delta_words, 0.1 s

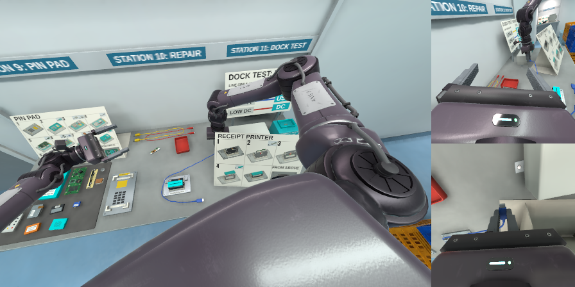R 12 665 436, 0 99 -12, 100 1 4, 15. L -395 478 349, 81 7 59, 55 28 -79, 110. Base. Camera 755, 0 83 56, 100 0 0

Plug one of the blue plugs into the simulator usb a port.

R right 59 up 2 away 3 ccw 4 tipright 1 close 15 L right 0 tipaway 0 B500500500
